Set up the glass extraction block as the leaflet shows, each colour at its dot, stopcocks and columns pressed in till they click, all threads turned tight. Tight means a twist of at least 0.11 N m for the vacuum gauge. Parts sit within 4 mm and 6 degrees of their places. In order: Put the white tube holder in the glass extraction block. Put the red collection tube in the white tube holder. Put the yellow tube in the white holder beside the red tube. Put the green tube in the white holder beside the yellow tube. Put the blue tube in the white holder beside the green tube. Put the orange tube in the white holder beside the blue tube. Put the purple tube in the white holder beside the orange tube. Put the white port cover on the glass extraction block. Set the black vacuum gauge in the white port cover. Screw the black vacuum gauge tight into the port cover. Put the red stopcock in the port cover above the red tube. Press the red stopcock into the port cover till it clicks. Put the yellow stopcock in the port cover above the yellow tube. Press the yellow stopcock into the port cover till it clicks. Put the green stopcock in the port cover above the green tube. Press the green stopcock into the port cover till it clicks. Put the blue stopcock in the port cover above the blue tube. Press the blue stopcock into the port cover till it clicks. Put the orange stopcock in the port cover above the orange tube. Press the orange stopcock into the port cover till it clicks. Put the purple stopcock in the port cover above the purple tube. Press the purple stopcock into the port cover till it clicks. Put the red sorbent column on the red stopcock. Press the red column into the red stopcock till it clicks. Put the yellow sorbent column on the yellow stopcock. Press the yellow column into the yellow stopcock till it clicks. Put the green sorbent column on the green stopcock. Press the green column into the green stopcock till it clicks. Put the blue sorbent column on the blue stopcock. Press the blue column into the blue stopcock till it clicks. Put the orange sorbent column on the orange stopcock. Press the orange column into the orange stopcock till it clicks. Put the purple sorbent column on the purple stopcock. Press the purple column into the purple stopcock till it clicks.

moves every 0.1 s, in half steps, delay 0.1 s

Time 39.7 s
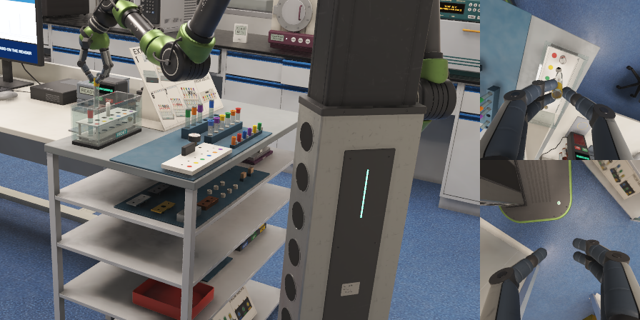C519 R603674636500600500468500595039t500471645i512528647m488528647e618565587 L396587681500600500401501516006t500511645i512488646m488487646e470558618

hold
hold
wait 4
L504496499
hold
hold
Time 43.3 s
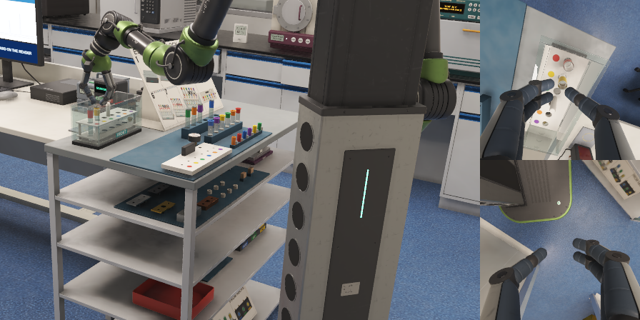C519 R603674636500600500468500595039t500471645i512528647m488528647e618565587 L400602681503600498402503518018t500517646i512483647m488482647e472560617

L617470536500522500500
L633486538502524500500
L636496541502526500500
L637506539502526500500
L634512540502526500500
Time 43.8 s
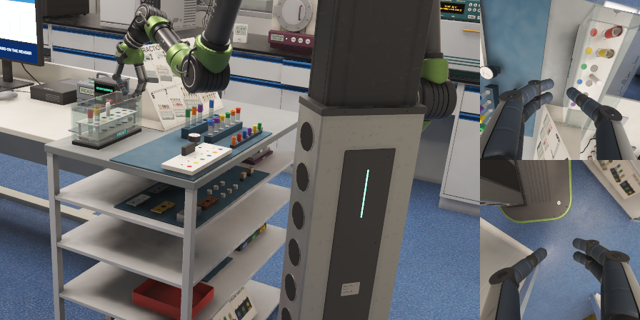C519 R603674636500600500468500595039t500471645i512528647m488528647e618565587 L425597689502600499406502534020t500519646i512482647m488482647e483564614

L635516538502526500500
L632518540502526500500
L631522537502526500500
L623522535502524500500
L602520528502520500500
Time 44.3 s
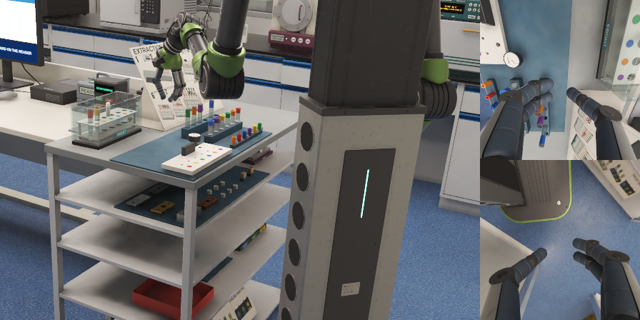C519 R603674636500600500468500595039t500471645i512528647m488528647e618565587 L450600697500600499413501550020t500519646i512482647m488482647e494567611

L575516521502514500500
L544510513
L519506505500504498500
hold
hold
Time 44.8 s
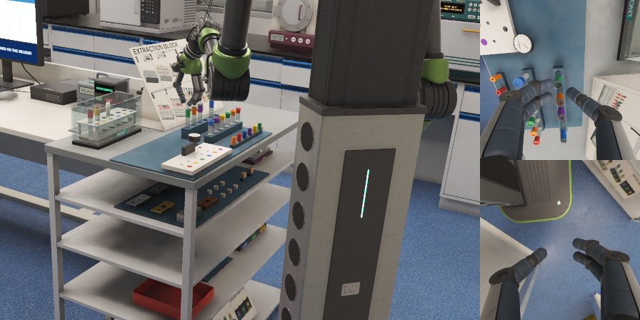C519 R603674636500600500468500595039t500471645i512528647m488528647e618565587 L465604702500600500419500558020t500519646i512482647m488482647e498567610

hold
L500498498
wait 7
L499500498
hold
hold
hold
hold
hold
hold
L500514498
L502528499
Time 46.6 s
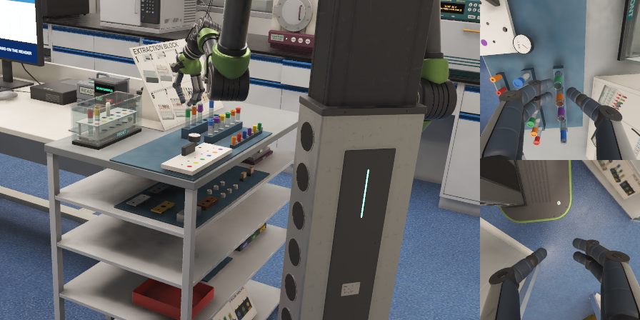C519 R603674636500600500468500595039t500471645i512528647m488528647e618565587 L465604702500600500419500558020t500519646i512482647m488482647e498567610

L503540497
L500538498
L500528498
hold
hold
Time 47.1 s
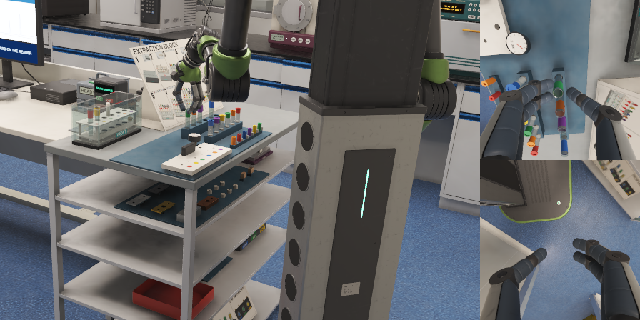C519 R603674636500600500468500595039t500471645i512528647m488528647e618565587 L465611702500600500419500558020t500519646i512482647m488482647e498568609

L500498498
hold
Lt500496500i500504500m500504500
Lt500495500i500505500m500505500
Lt500495500i500505500m500505500
Lt500495500i500505500m500505500
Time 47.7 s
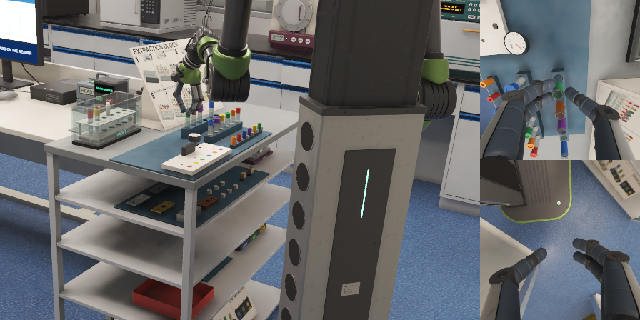C519 R603674636500600500468500595039t500471645i512528647m488528647e618565587 L465611702500600500419500558013t500515646i512486647m488485647e498568608

Lt500495500i500505500m500505500
Lt500499500i500505500m500505500
Lt500498499i500502499m500502499
Lt500494497i500504498m500503498
L500496498t500492497m500503498
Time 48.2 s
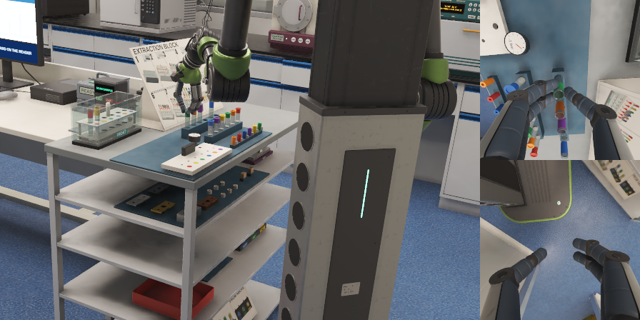C519 R603674636500600500468500595039t500471645i512528647m488528647e618565587 L465611702500600500419500558007t500513646i512489647m488489647e498568608

L500476498i500504498m500504498
L500454498i500505498m500505498
L497438497
L489432495
L463430491
